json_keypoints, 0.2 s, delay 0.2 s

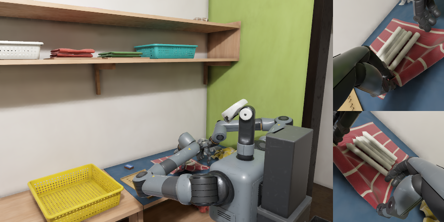R 476 -289 59, 1 0 -100, 100 -7 1, 51, tips 17 13 123, 27 80 125, 6 80 124, -16 81 121. L 515 -131 58, 0 0 -100, -90 43 0, 0, tips 17 -37 124, 24 -52 125, 6 -50 126, -13 -48 121. Base. Camera -389 834 663, 72 -67 -20, -69 -73 -2
{"right": {"points": [475.1, -288.9, 179.3, 440.4, -286.8, 59.1, 511.1, -292.0, 59.5], "thumb": [16.7, 12.8, 123.3], "index": [26.6, 80.4, 124.8], "middle": [5.6, 80.3, 124.2], "ring": [-15.6, 80.5, 120.7]}, "left": {"points": [514.8, -131.3, 178.4, 506.3, -126.5, 58.4, 524.4, -135.1, 58.4], "thumb": [16.8, -37.5, 124.2], "index": [23.9, -51.6, 125.3], "middle": [5.6, -49.6, 125.7], "ring": [-12.6, -48.0, 121.2]}, "base": [0.0, 0.0, 0.000]}

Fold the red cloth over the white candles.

{"right": {"points": [474.3, -287.6, 177.1, 439.8, -285.5, 56.8, 510.2, -290.6, 57.3], "thumb": [16.9, 13.0, 123.3], "index": [26.6, 79.4, 124.8], "middle": [5.6, 80.4, 124.2], "ring": [-16.0, 80.6, 120.6]}, "left": {"points": [516.2, -130.8, 180.2, 507.7, -126.0, 60.2, 525.8, -134.6, 60.2], "thumb": [18.1, -53.5, 118.5], "index": [22.9, -41.3, 121.4], "middle": [5.6, -42.8, 122.1], "ring": [-13.1, -47.9, 121.2]}}
